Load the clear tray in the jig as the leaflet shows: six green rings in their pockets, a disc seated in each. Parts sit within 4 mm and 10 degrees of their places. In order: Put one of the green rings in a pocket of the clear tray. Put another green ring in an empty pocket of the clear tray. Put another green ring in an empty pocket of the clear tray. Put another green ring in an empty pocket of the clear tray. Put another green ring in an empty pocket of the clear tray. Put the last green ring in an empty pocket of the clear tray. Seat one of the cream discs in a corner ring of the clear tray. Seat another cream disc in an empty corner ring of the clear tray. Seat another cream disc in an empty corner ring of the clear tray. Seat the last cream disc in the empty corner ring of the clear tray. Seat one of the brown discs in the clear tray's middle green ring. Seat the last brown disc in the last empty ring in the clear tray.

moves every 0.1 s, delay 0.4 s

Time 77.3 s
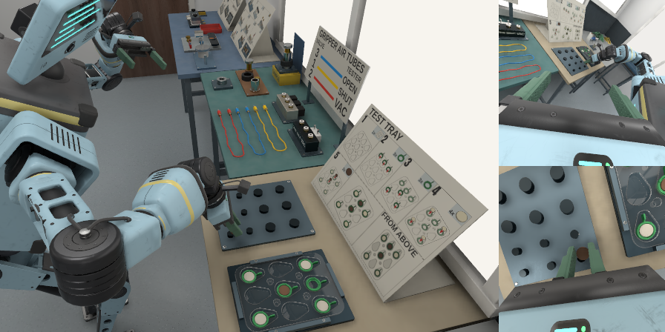C539 R494678399541591505514500401024e439612328 L424613506564535432441466427110e357653582

R543503466500504500500
R543505466500504499500e512497510
R541508468500504499500e514499512
R537512471500504499500
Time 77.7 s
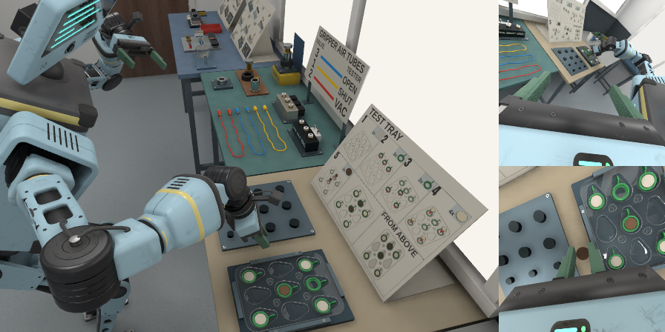C539 R514674383541591503508500400024e439612327 L424613506564535432441466427110e357653582

R527511479499503499500
R516509488499502500500
R507505495500501500500
R502502498
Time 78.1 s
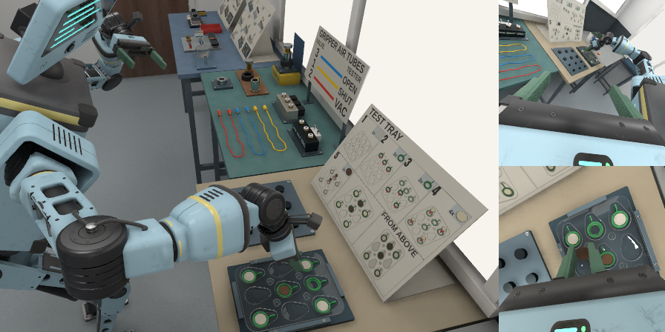C539 R530677370541591501502500400024e443611331 L424613506564535432441466427110e357653581

hold
hold
R500504501
R500508502
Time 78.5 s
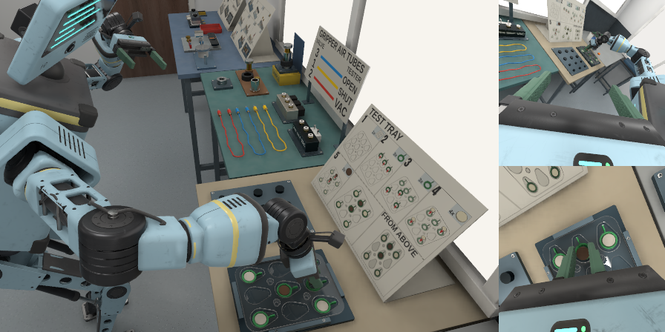C539 R538680363541591499499500400024e447611335 L424613506564535432441466427110e357653582

R501507501
R501503500500500500515
R500501500500500500509
hold
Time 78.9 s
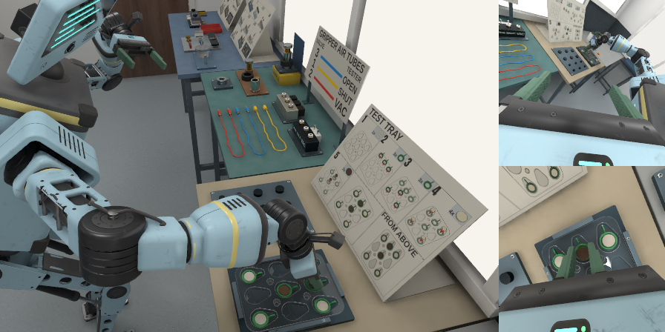C539 R538681363541591499499500400024e447611335 L424613506564535432441466427110e357653582

hold
R499499500
R498493500
R496484499
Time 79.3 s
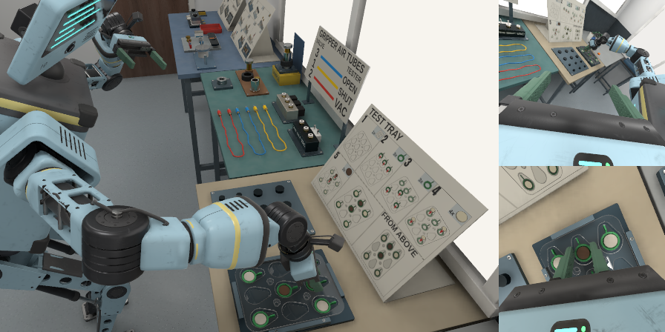C539 R539683364541591499499500400033e448611336 L424613506564535432441466427110e357653582

R490472498500501500500
R482463496500501500540
R474460494499501500540
R469462492499501500540
R465466491500501500540
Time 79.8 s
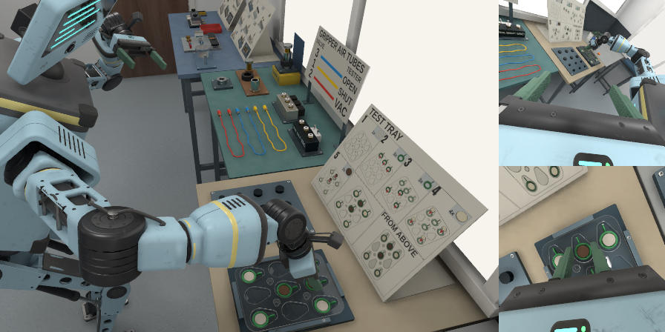C539 R537678363541591499499500400033e445610333 L424613506564535432441466427110e357653582

R465472491500501500540
R472482493500501500527
R481490496
R490496498
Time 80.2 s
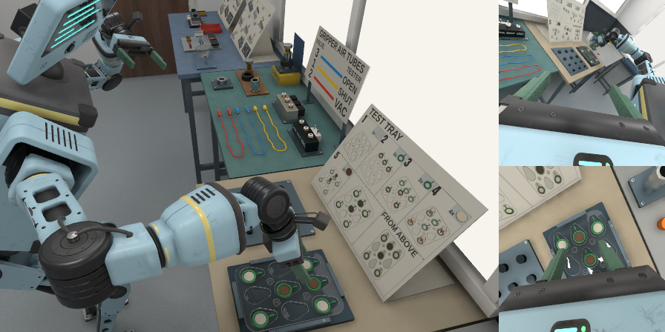C539 R527663361542591498497499400069e437612326 L424613506564535432441466427110e357654581

hold
hold
hold
hold
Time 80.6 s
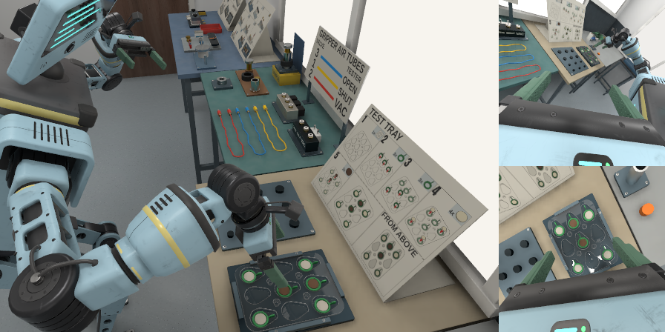C539 R515654359542591498496500400110e428622320 L424613506564535432441466427110e357654581

hold
hold
hold
hold
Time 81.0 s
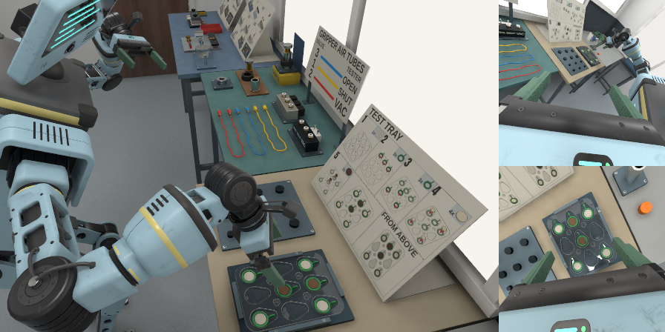C539 R514654359542591498496500400110e428622320 L424613506564535432441466427110e357653582

hold
hold
hold
hold
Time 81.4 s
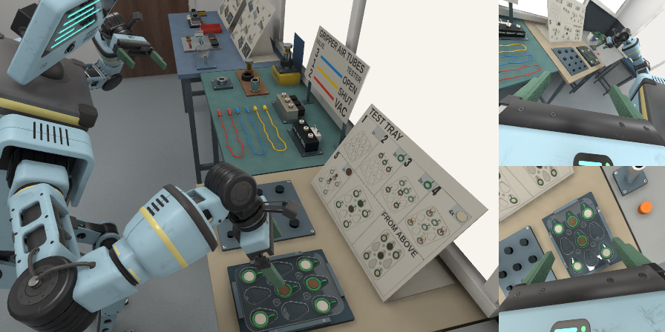C539 R514654359542591498496500400110e428622320 L424613506564535432441466427110e357653582

done
